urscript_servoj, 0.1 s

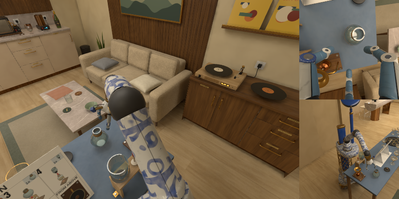R joints -15 41 -18 77 29 63 3, 622 100 1022, 5 25 -97, 97 -25 -1, 84, tips 0 -50 147, 43 25 146, -43 25 146. Torso joints 585. Base. Camera 18 116 1622, 71 -32 -62, -41 -91 0
servoj([-0.2620, 0.7230, -0.3127, 1.3361, 0.5108, 1.1009, 0.0549])
rq_move(105)
set_thumb([0.000, -0.050, 0.147])
set_index([0.043, 0.025, 0.146])
set_middle([-0.043, 0.025, 0.146])
set_torso([0.585])
set_base([0.000, 0.000, 0.0000])

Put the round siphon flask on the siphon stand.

servoj([-0.3849, 0.8210, -0.3510, 1.1908, 0.4229, 1.1452, 0.2309])
rq_move(106)
set_thumb([0.000, -0.050, 0.146])
set_middle([-0.042, 0.024, 0.146])
set_base([0.000, 0.000, -0.0002])
